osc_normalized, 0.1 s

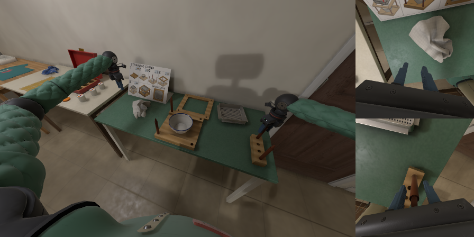R 669 -437 121, 0 0 -100, 39 -92 0, 45. L 880 565 202, 0 0 -100, -58 -81 0, 35. Base. Camera 143 12 682, 69 10 -71, 15 -99 0

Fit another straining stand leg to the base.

[0.001, 0.001, -0.003, 0.000, 0.000, 0.000, 0.91, 0.000, 0.000, 0.000, 0.000, 0.000, 0.000, 0.37, 0.000, 0.000, 0.000]
